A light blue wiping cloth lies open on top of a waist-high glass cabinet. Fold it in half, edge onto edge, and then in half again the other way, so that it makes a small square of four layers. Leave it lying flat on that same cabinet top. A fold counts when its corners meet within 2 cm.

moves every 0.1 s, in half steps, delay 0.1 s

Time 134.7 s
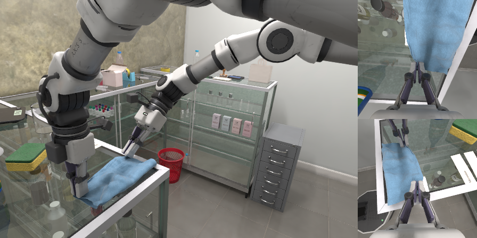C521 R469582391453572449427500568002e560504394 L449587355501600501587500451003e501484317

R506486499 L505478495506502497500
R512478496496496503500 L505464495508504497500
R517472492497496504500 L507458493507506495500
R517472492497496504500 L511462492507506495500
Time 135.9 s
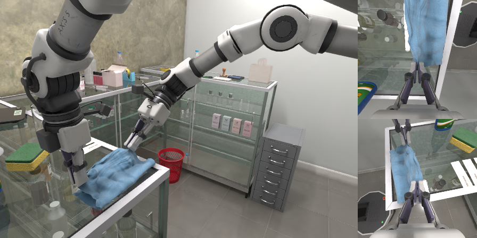C521 R471576390452568445425500566002e561498394 L451577353506599509585500447003e501477312

hold
R510486497498496502500 L510484497
R519472493497492506500 L517468490
R531458488496486513500 L526454484
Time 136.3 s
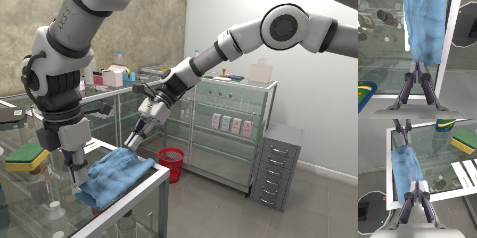C521 R472574389452567443423499564002e561495394 L452575352506599509585500447003e502473311

R540454483494482517500 L535450477500500502500
R546456478495480521500 L541452474503500506500
R551464475495478521500 L543460474505500507500
R553478473495480521500 L545474472505500509500
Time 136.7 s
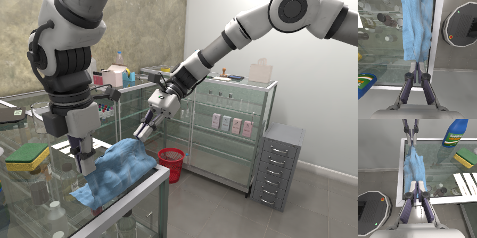C521 R480566386451559435417491555002e563487393 L458566348503599511584503447003e506464307

R551492473494484519500 L545486472505500507500
R543500476496488513500 L537494477503500506500
R532500484497490508500 L526496484503500504500
R517498492497494504500 L515498492500500502500
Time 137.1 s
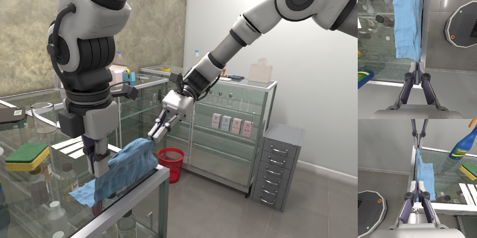C521 R489564380452551428413482546002e565481392 L466564342497599514584510447003e512453301

hold
hold
hold
hold
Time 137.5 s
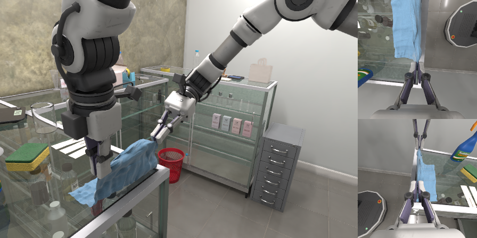C521 R490564380452550428413482545002e565481392 L467564342497599514584510447003e513453301

R506498499
R502504500499502496500 L498504502498500498500
R495512505501506490500 L489512508495500495500
R481518511500512484500 L474520518495500491500
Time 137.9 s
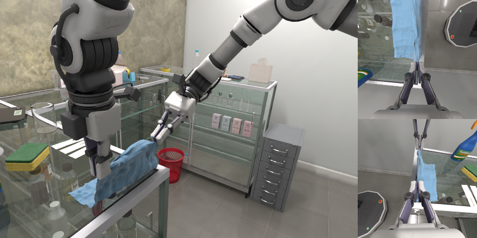C521 R490565380453551428413484546002e565482392 L466565342498599513584509447003e512453301

R470522518499516480500 L463524525494500489500
R464524521501516480500 L459528526495500491500
R463528523506512483500 L461530525
R466532521510508487500 L467534523
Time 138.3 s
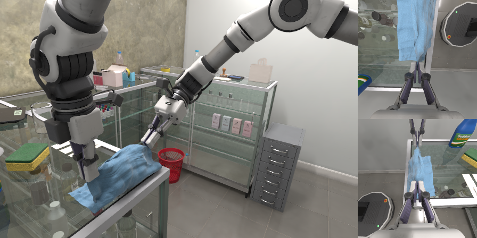C521 R482570384453558433416496555002e563487393 L458570347506599509585500447003e506464306

R472538516513506490500 L470540520
R478540513513502494500 L478542515
R483538510512498496500 L483540512503500504500
R491532507510498499500 L491534509503500508500
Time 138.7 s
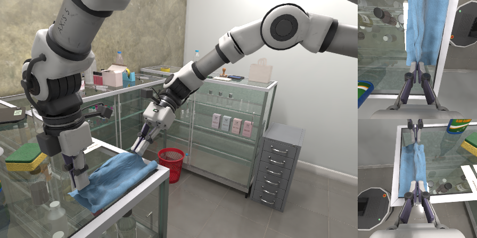C521 R476579387456566439417497556002e561497395 L451579351506599509585500447003e501475310

R497526504508498501500 L495526505503500508500
R500516502506496503500 L500516502503500506500
hold
hold
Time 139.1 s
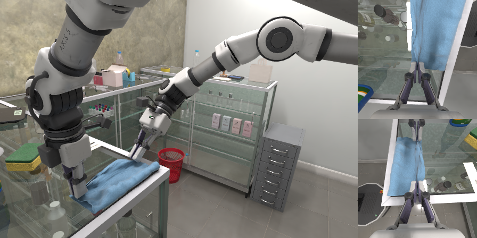C521 R474584388458569442416494554002e560504395 L450585352502599511584504447003e500479312

hold
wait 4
R504496499500500500511 L504498499500500502510
hold
R506498499
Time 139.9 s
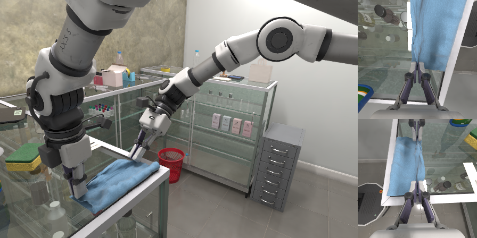C521 R474584388458569442416494554006e560504395 L450585352501599511584505447003e500479312

R506498499
R506496499500500500511 L504496499500500500511
R506492499 L504492499
R509480507 L504480501
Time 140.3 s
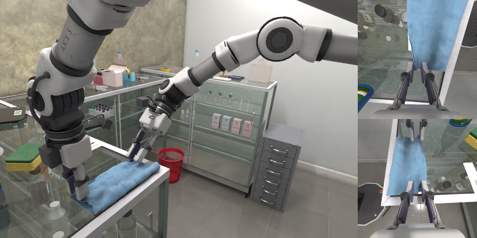C521 R474584388458570442416494554025e560503395 L450584352501599511584505447024e500478311

R516464518498500502500 L504462503496500499500
R530454532494502503500 L513452510494500499513
R548456546492502503500 L529454520492500499500
R562462554492504501511 L544464530492498501515
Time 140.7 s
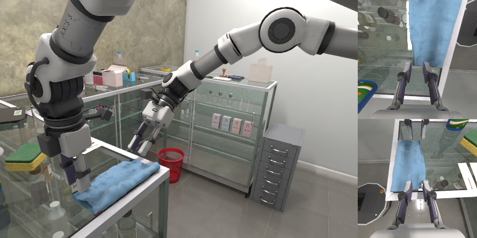C521 R477578392457568441416494554025e562497397 L450578353502600509584504447035e502475312

R570472557492504499500 L553480537492500501500
R574480553492504499500 L556492539492500501500
R573488547492504499500 L556500539494500501500
R564492538492502499500 L549502534494500501500
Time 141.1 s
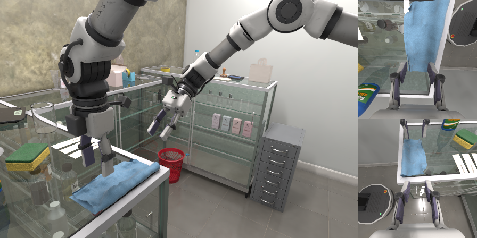C521 R490572403454564439418496557036e568487405 L460573360501600503585501447050e510471319

R550496528494502499500 L538502525496500501500
R532498514496500499500 L524502515498500500500
R517498504 L513500504
L504500499
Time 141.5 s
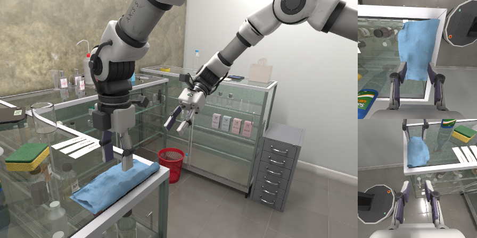C521 R500571410453561436419499559036e574482412 L468574366500600500585500447050e516471326

hold
hold
hold
hold
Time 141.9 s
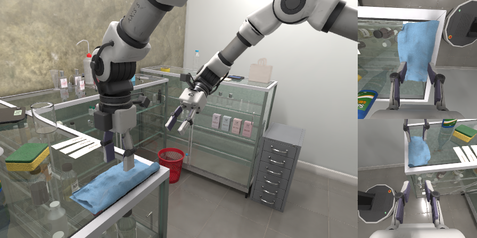C521 R501571410454561436419500559036e574482412 L468575366500600500585500447050e517471326

R500500498
hold
hold
hold
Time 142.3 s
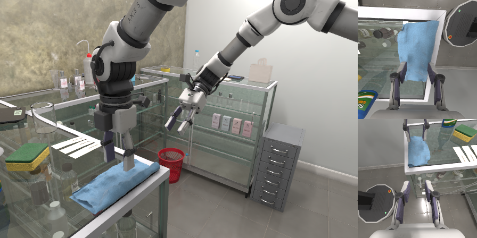C521 R500571410454561436419500559036e574483412 L468575366500600500585500447050e517471326

L509518493500504500496
L515538490500508500500
L511546492
L504542497
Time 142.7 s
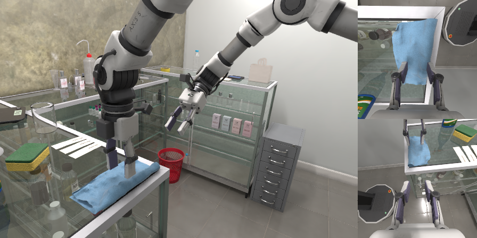C521 R500571410454561436419500559036e574483412 L470580365500600500583500444046e516472327

L502534498
L502528498500502500500
L495514505500510502500
L488504514500518502500
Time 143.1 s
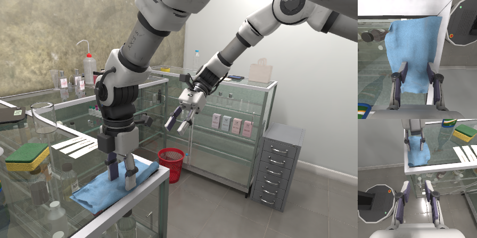C521 R500571410454561436419500559036e574483412 L470587365500600500582500443046e514477328

L482502518500528500500
L479502523500534500500
L481502521500536500500
L486502520500538500500
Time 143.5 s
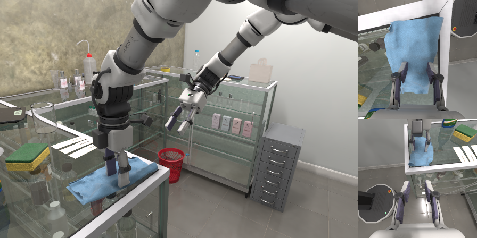C521 R500571410454561436419500559036e574483412 L466587370500600500569500427046e512481329

L492502517500538500500
L494502515500538500500
L496502515502538500500
L498502514502538500500
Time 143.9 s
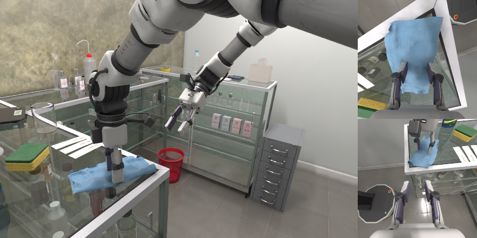C521 R500571410454561436419500559036e574483412 L463587374500600500546500411046e512485330

L498502514500538500500
L500502514500538500500
L502502514500536500500
L502502512500536500500
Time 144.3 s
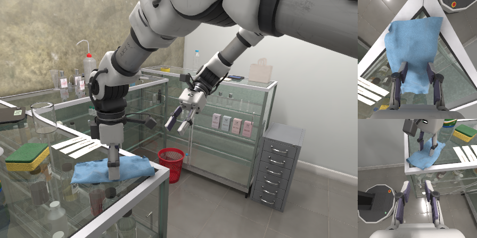C521 R500571410454561436419500559036e574483412 L463587377500600500521500402046e511488332

L504502512500538500500
L504502512500538500500
L504502514500538500500
L504502514500538500500
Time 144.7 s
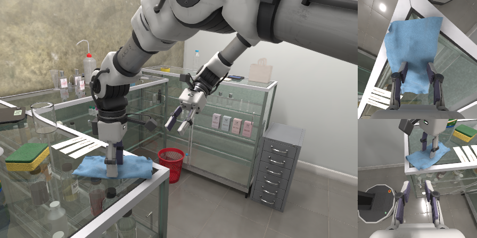C521 R500571410454561436419500559036e574483412 L462587380500600500494500400046e512490333

L504502512500538500500
L505502509500536500500
L503502510500536500500
L503502510500534500500
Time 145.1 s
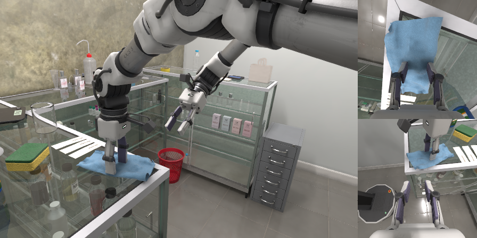C521 R500571410454561436419500559036e574483412 L463587382500600500468500405046e512493334

L503502508500528500500
L505502505500520500500
L504502501
L504502499500504500500
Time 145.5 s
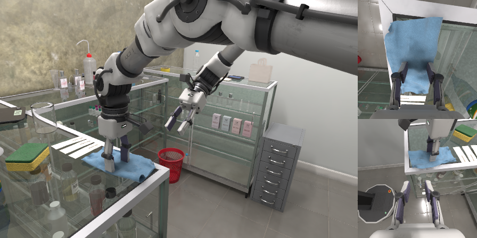C521 R500571410454561436419500559036e574483412 L463587384500600500452500412046e512494335

hold
hold
R499498494 L503478496500504500500
R496498488 L505454493500512500500
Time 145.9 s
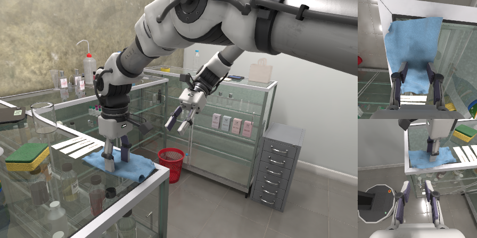C521 R500571410454561436419500559036e574483412 L463587384500600500451500413046e512495335

R493498479 L509442489502528502500
R490500469 L516448484502544502488
R488500467498498502500 L519460479502552502500
R488502469 L521472477502554502500
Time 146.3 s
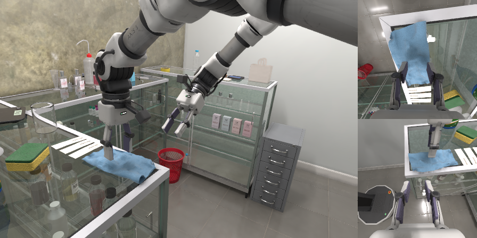C521 R498571405454561436419500559036e572483409 L465576382499600501432500427042e515484333

R486502474498498502500 L521482477503554504500
R486502474498498502500 L523486475504554503500
R488504471496498503500 L523490475504554501500
R488504469496498503500 L523492475504554501500
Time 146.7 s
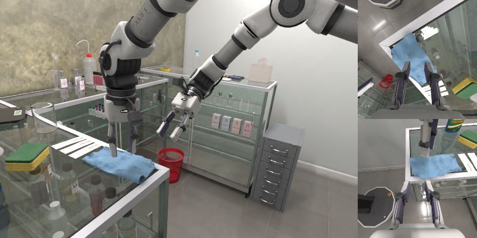C521 R495572400454560434418500557036e569484405 L469573377498600505409500459034e519474331

R485504466498496502500 L525496475506554501500
R483504462 L525498473506554501500
R483506460498498500500 L525500473506554499500
R482506458496498503500 L525502473506554499500
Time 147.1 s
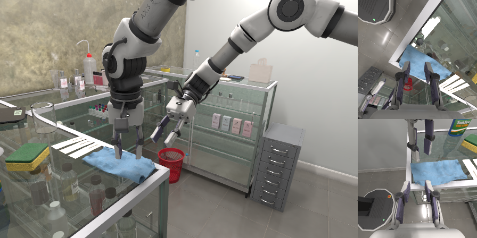C521 R491574392455558432416500555036e566487400 L474572371500599510400500502034e521467327

R482506458496498503500 L525506475506552499500
R483506460498498502500 L523506477506548499500
R488506467498498502500 L520504481506538497500
R493504475 L516504486504526497500
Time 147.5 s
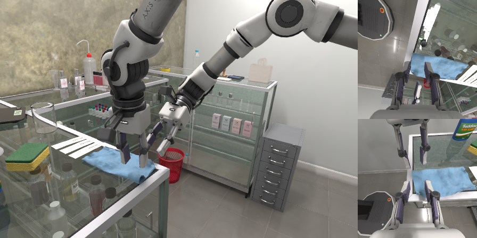C521 R487575384456557431416500554036e564490396 L478574367504599513405500533034e520464325

L509502493502514500500
R501498496 L506500497
L504498499
hold
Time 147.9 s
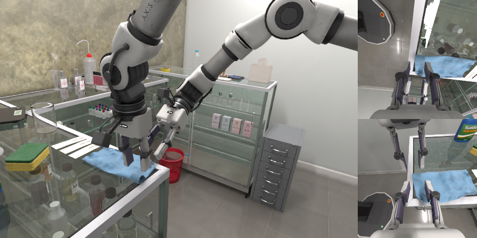C521 R486576382456556430415500553036e563491394 L479574366506599515409500541034e520464324

R504500499500498500500 L504500499498500500500
R506510499504496497500 L506514503494504503500
R508524499505494495500 L509528507490508503500
R508532499507496495500 L509538507491508505500
